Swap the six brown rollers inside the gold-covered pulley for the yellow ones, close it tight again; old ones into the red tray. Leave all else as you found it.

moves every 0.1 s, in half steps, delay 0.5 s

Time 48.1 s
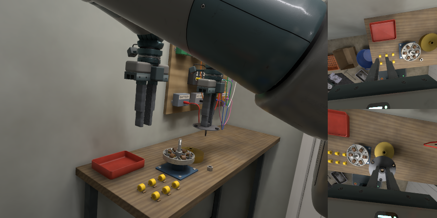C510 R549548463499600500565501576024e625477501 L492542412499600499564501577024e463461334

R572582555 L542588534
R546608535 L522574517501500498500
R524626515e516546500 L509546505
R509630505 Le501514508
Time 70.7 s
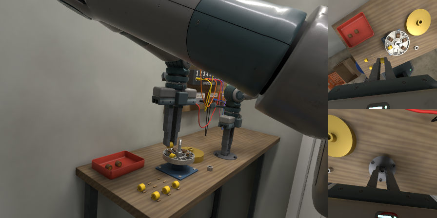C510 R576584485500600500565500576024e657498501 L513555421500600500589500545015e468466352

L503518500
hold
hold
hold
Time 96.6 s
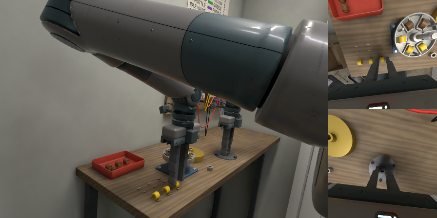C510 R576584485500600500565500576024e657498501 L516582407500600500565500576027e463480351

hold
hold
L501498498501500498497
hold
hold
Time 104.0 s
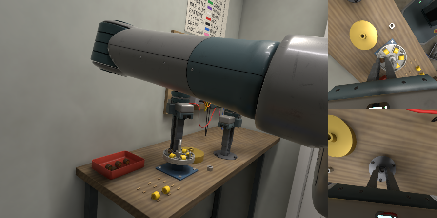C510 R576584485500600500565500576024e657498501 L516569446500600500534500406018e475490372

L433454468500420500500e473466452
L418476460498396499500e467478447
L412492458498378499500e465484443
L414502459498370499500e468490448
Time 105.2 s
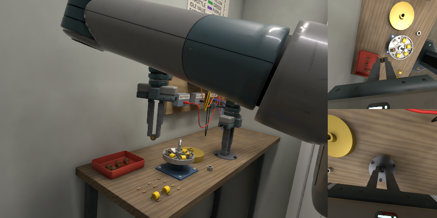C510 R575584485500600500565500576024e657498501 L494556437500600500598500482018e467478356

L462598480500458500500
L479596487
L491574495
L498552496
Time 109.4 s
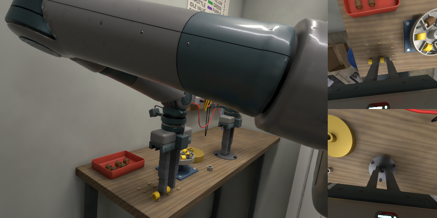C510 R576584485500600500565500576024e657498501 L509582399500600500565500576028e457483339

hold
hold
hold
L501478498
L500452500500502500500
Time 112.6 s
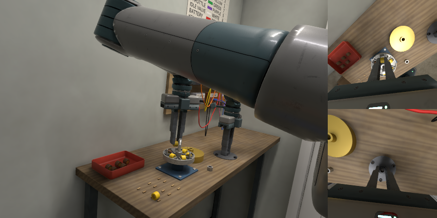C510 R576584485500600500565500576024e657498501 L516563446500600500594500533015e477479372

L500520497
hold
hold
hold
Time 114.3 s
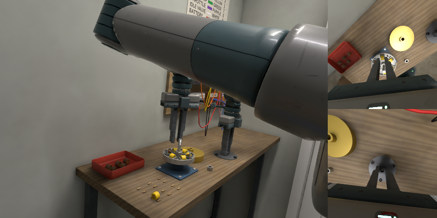C510 R576584485500600500565500576024e657498501 L515559446500600501596500528018e476477370

L504558493e496538507
L503546497500502500500e498530506
L501530498
hold
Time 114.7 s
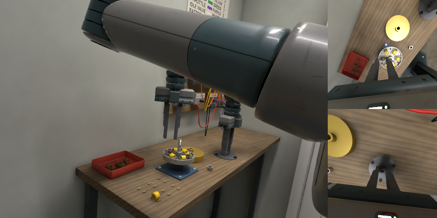C510 R575584485500600500565500576024e657498501 L510559440500600500599500487025e471480364

L500506497500500500490
hold
hold
hold
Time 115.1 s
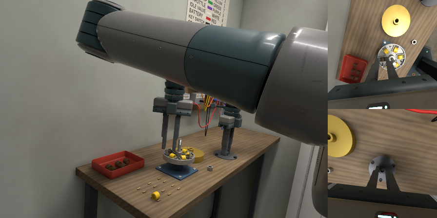C510 R576584485500600500565500576024e657498501 L510568439500600500598500482025e471484365

L500500497500500500495
hold
hold
L500488497
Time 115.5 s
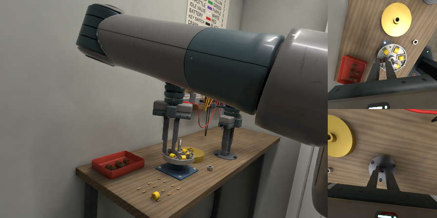C510 R576584485500600500565500576024e657498501 L510570439500600500598500482018e471485365

L500472497
L500446497
L495426496502496501500
L474422493500478500500
L445432490500454500500e491460471
L412460485500422500500e482472460
L392488480500394500500e476484455
L384518481500376500500e475502459
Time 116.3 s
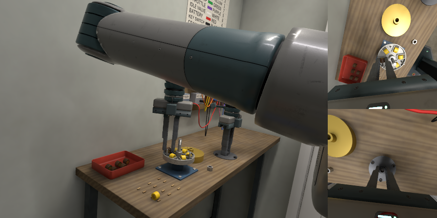C510 R575584485500600500565500576024e657498501 L510565439500600500598500482018e471482364

L384538481500372500500e475516465
L398568483500392500500e477534475
L420592486502422501500
L450606488502454501500
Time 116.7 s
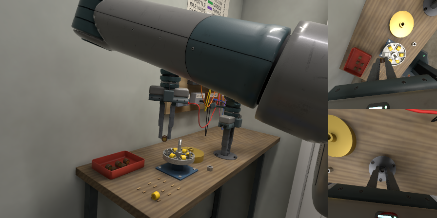C510 R576584485500600500565500576024e657498501 L501556438500600500600500508018e468476359

L474604493
L493582496
L500556497
L501530498
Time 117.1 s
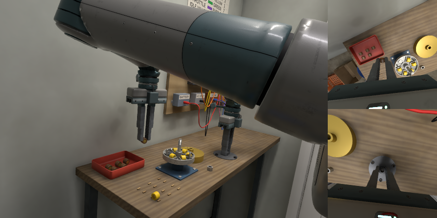C510 R575584485500600500565500576024e657498501 L486561436501600500579499562018e465478354

hold
hold
L500500497
hold
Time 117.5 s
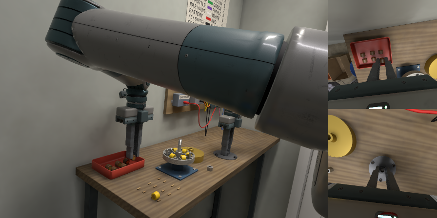C510 R575584485500600500565500576024e657498501 L479578435501600500565499576018e463488354

hold
L500498497500500500510
L500494497500500500506
L501476498
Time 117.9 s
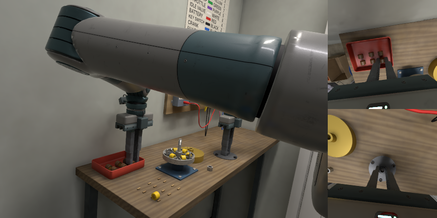C510 R575584485500600500565500576024e657498501 L479581435500600500565499576018e463490354

L502456494e503472497
L512436474
L523430449500500500503
L540444418
L549466395
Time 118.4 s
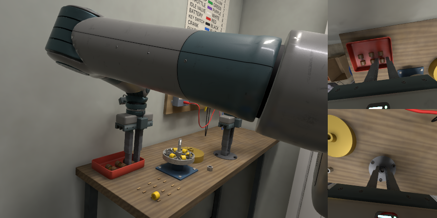C510 R576584485500600500565500576024e657498501 L479581435500600500565500576024e463490354

L560486380e476470424
L562494374
L565498371
L563500370498498499500
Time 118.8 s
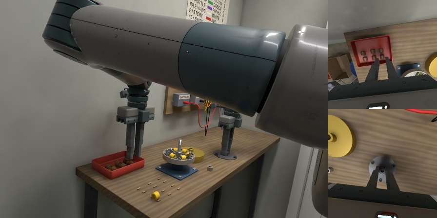C510 R575584485500600500565500576024e657498501 L481573432500600500565500576027e462484351

L562510374
L557520386e485500442
L542532415e489510464
L526538449
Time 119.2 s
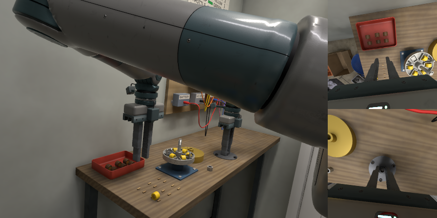C510 R575584485500600500565500576024e657498501 L489569415500600501565499576027e458478339

L512532474
hold
hold
hold
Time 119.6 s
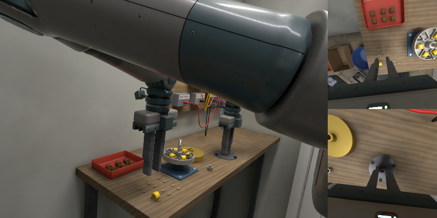C510 R576584485500600500565500576024e657498501 L499571394500600501564499577027e455476326

hold
L500512500
L499526502
L500536500
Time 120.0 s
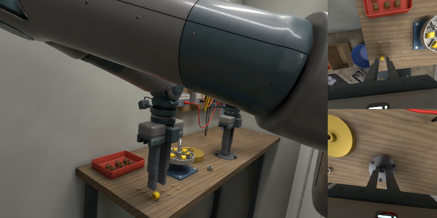C510 R576584485500600500565500576024e657498501 L501576390500600500564500577027e454479325

L500538500
L501526498500502500500
hold
L501504498
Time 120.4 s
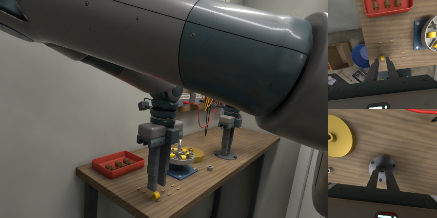C510 R576584485500600500565500576024e657498501 L501577390500600500564500577027e454480326

hold
L501500498500500500485
hold
hold
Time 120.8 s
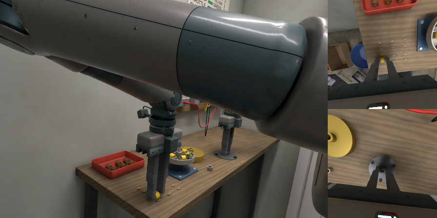C510 R575584485500600500565500576024e657498501 L501582390500600500564500577027e454483327

hold
hold
hold
L500478497
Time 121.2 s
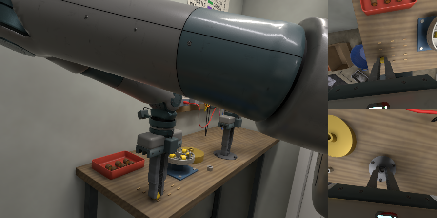C510 R575584485500600500565500576024e657498501 L501582390500600500565500576015e454483327

L500454500500498500500
L502416513502494501500e513444498
L506390527500486500500e520428507
L507374543500478500500e527418515
L511370557500470500500
L515382577500466500500
L519400596500462500500
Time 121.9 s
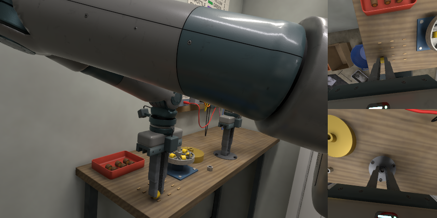C510 R575584485500600500565500576024e657498501 L501580390500600500564500576015e454482327

L524432616500460500500
L526460631500460500500e552480611
L528482638500462500500e556494621
L527496640503464500500e559506624
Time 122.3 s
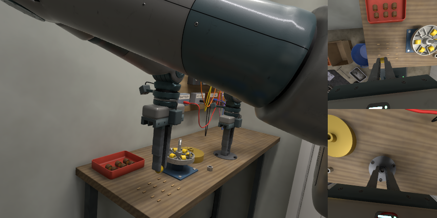C510 R576584485500600500565500576024e657498501 L502563396500600500557500582015e458470328

L524510630503470500500e556516612
L522524612503476500500
L515548577503484500500
L509566542
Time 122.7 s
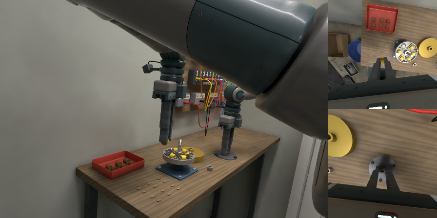C510 R576584485500600500565500576024e657498501 L506549416500600499536501593015e467462346

L502572515
L500564503
L501544498
hold
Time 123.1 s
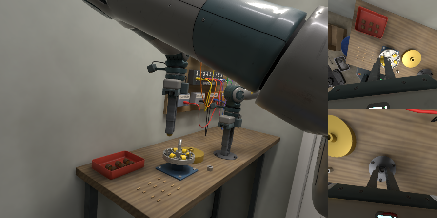C510 R576584485500600500565500576024e657498501 L510551436501600499520501598015e475465362

hold
hold
hold
L498506496
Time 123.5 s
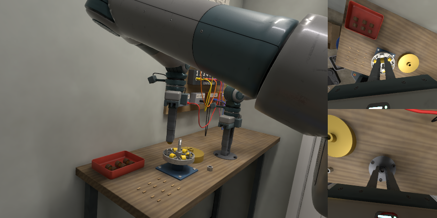C510 R575584485500600500565500576024e657498501 L510561439501600500518500598015e475470365

L498512496
L500518494
L500520494500500503500
L500524494
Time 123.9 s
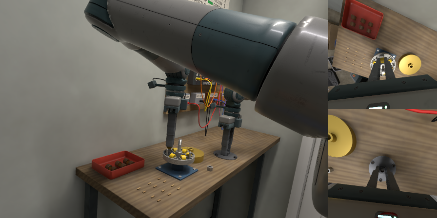C510 R576584485500600500565500576024e657498501 L511564439501600500518500598015e475472366

L500526494
L501520496500500500500
L500512497
hold
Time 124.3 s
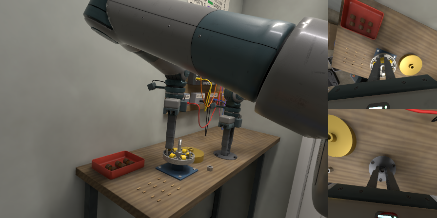C510 R576584485500600500565500576024e657498501 L510566439500600500518500598015e474474366

hold
hold
L500498497500500500503
R500496497 L500494497
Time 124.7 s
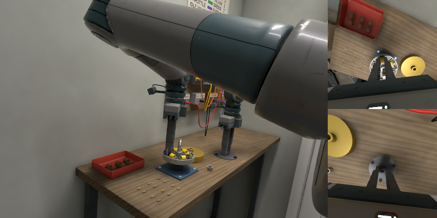C510 R576584485500600500565500576024e657498501 L510570439500600500518500598015e474475366

R500484497 L500484497e504490501
R500466497 L501470496e505478497
R500442497 L501446496
R500420497 L500426494
R500396494 L495404488500502500500
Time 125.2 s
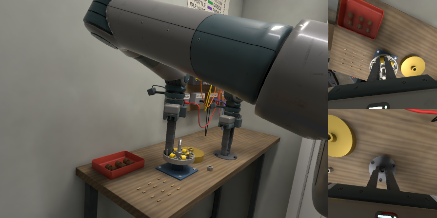C510 R576584485500600500565500576024e657498501 L510570439500600500518500598017e474476366

R492376491 L487396473500504500540
R476368476 L469412441500512500540
R456374459e445442505 L450440406500520500537e455468405
R433400439e413438509 L434466378500528500500e442484383
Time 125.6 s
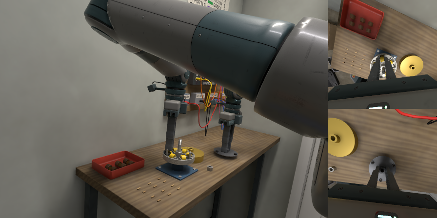C510 R575580485500600500565500576024e657497501 L510565439500600500518500598017e475473366

R413428424e387440508 L426478366500534500500e439492370
R401458413e367450506 L425484363500536500500e441502364
R394478408e356460501 L427484365498538499500e448506362
R391490405e351468495 L427484365497538500500
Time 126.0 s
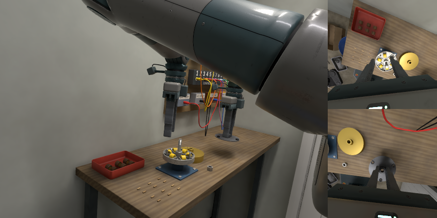C510 R573559483499600500565500576024e656490501 L507550432500600500523500597070e472464356

R391496403e347472486 L427484365497538500500
R390496401e347476478 L427484365499536502500
R390496401e351476471 L430486370500534500500
R390496401e350482462 L443488389500526500500
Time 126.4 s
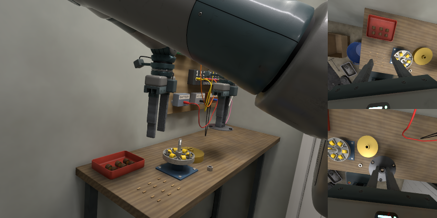C510 R558550471500600500565500576024e637481502 L495547412500600501540499591070e462463335

R390498404e355484456 L457490415498518499500
R397502411e366490452 L474492448497510500500
R410506421e382496453
R434518442499500502500e414506465
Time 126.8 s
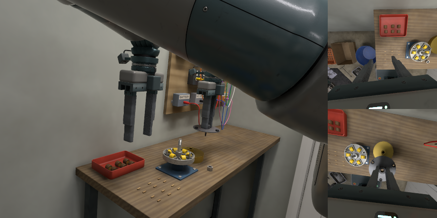C510 R541550456500600500565499576024e613476499 L483545391500600501558500581070e457465311

R461526463
R483524483
hold
hold
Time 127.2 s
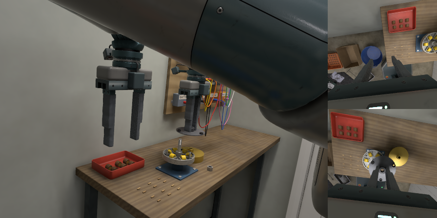C510 R524551442501600500565499576024e592474492 L477544381500600500564499577070e456467299

hold
hold
hold
hold
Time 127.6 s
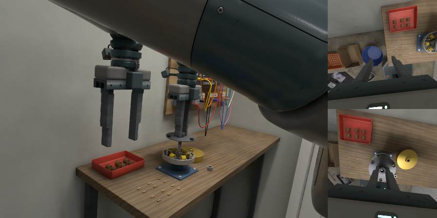C510 R519554438500600500565500576024e585475490 L477544380500600500564500576070e456467299

L504498501
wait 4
R503498500
R503500500
R503506500
